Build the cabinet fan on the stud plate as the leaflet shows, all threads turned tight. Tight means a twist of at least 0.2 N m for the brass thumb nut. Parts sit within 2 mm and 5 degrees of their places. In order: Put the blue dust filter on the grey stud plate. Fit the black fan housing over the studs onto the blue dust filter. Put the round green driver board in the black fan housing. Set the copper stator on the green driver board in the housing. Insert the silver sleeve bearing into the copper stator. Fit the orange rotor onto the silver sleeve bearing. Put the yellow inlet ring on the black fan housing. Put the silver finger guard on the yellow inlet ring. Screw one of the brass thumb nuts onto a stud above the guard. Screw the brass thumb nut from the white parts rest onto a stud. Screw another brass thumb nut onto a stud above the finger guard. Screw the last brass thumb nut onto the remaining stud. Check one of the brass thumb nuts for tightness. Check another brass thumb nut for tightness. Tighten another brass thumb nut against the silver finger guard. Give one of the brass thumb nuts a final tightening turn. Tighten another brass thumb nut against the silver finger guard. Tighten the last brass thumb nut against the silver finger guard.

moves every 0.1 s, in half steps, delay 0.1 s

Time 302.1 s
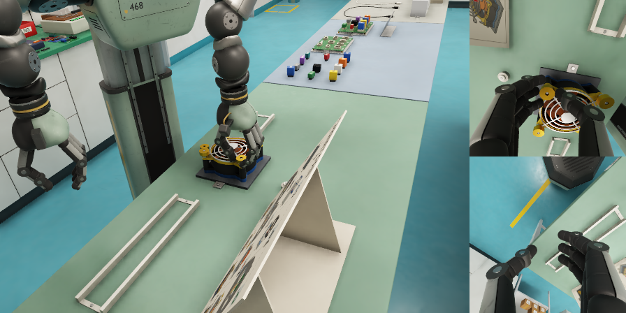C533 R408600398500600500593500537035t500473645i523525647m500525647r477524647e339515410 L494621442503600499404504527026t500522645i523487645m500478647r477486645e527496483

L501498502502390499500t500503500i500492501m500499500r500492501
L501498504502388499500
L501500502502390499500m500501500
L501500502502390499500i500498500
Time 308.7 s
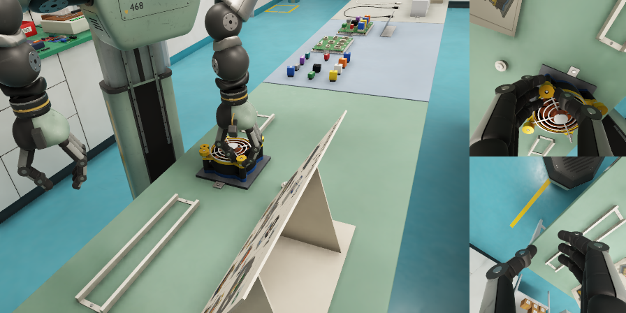C533 R408600398500600500593500538035t500473645i523525647m500525647r477524647e339515410 L494622443504600500404503527020t500518645i523487646m500480647r477487645e528497483

L500496496496604501500t500494498m500508497
L499496496498566501500t500492497i500501499r500501499
L497496497497526499500t500490496i500502499m500509497
Lt500489496r500502499
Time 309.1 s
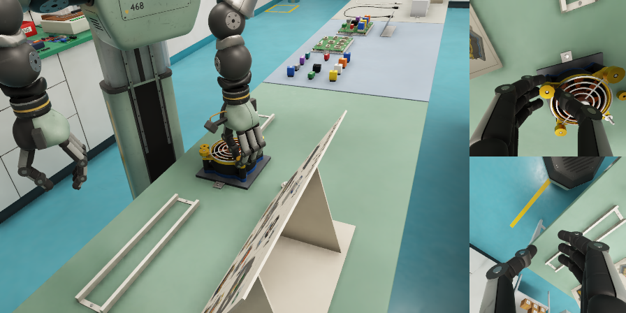C533 R409600398500600500593500537035t500473645i523525647m500525647r477524647e339515410 L495622443503600498435503576020t500518645i523488645m500480647r477487645e525493483

Lt500489496i500502500m500510497r500502500
Lt500491497m500508498
L497496497499496503500t500497499i500499500m500503499r500499500
L497496497499492503500t500501500m500500499
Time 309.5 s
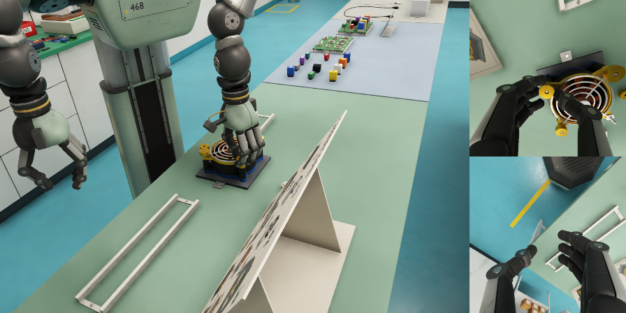C533 R409600398500600500593500537035t500473645i523525647m500525647r477524647e339515410 L495622443503600498435504576020t500518645i523489645m500480647r477488645e525493483

L499498496500482500500t500501500i500498500m500499500r500498500
L499498496500466500500t500501500i500498500r500498500
L499498498500436500500t500500499i500498500m500499500r500498500
L501498502500406500500t500502499i500496500m500497500r500496500
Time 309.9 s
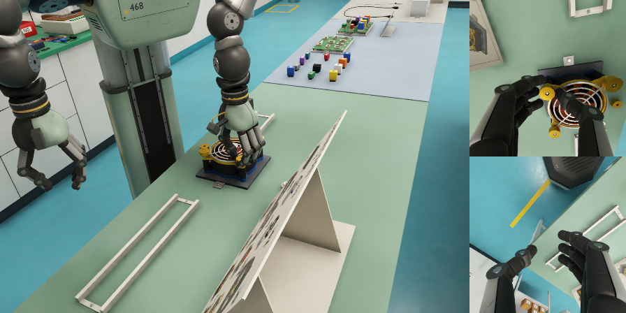C533 R408600398500600500593500537035t500473645i523525647m500525647r477524647e339515410 L494622442503600498421503561024t500520645i523487645m500478647r477486645e526494483

L501500504502392499500t500505500i500492501m500496500r500494501
L501500504503392501500t500505500i500492501m500497500r500493501
L501498502503388501500i500493501m500500499r500494501
L501498502502388499500m500501500r500496501
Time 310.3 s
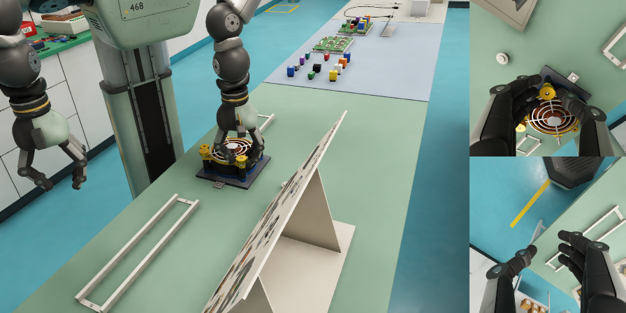C533 R408600398500600500593500538035t500473645i523525647m500525647r477524647e339515410 L494622442503600501401503487031t500524645i523480646m500475647r477480645e531500484

L501500502502388499500r500497501
L501500504502390499500e517530506
L503498503502388499500
L503498503502390499500
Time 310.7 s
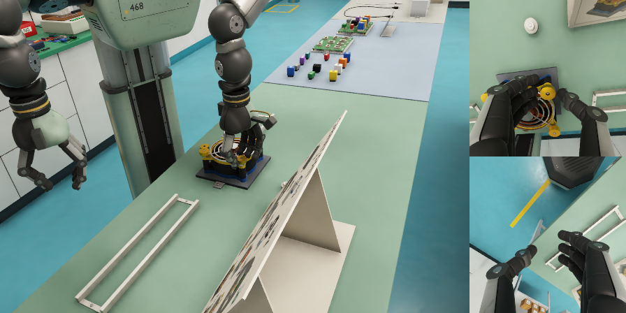C533 R408600398500600500593500537035t500473645i523525647m500525647r477524647e339515410 L494622442502600503442504418031t500525645i523477646m500476647r477477646e535508485

L501500504502388499500
L501500504502390499500i500499501
L501500504502390499500e515528509
L503500503502390499500
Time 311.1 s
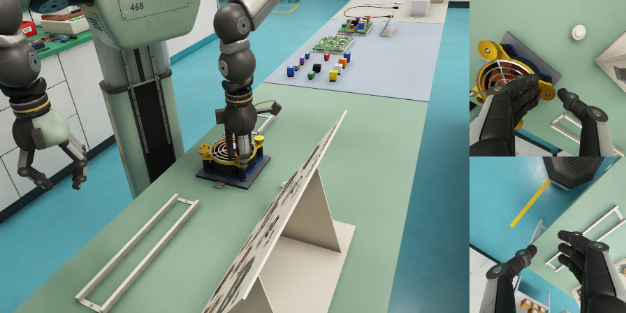C533 R408600398500600500593500537035t500473645i523525647m500525647r477524647e339515410 L494622442499600504522504403031t500525645i523477647m500476647r477477646e540515488

L501498504500390500500
L501498504500390500500
L501498504502390499500e507508506
L501500504502390499500e505496502
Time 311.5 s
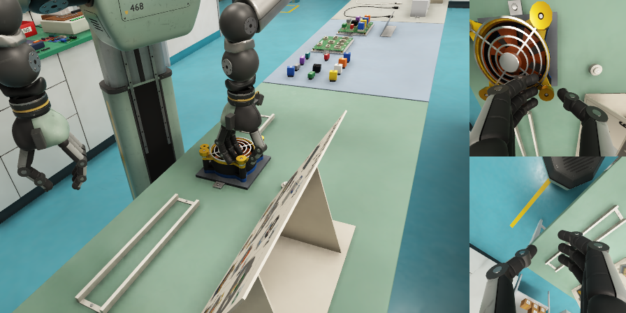C533 R408600398500600500593500537035t500473645i523525647m500525647r477524647e339515410 L495622441497600501586504450031t500525645i523476647m500476647r477477646e544522491

L500498504502388499500
L498498505502390499500
Re506500498 L500500504500392500500e503508503
L501500502500390500500e501498502
